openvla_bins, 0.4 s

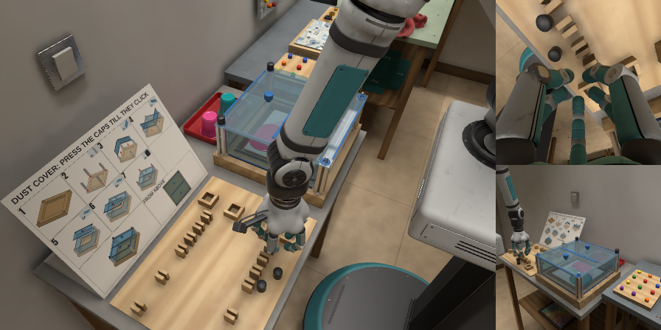R 70 163 798, 0 67 74, 44 -67 61, 29, tips 0 -23 147, 21 -7 146, 13 18 146, -13 18 146, -22 -7 147. Base. Camera 777, 0 -68 -73

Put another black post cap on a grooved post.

128 166 121 128 133 134 47 128 128 128 128 128 128 128 128 128 128 128 128 128 128 128 128 128 128
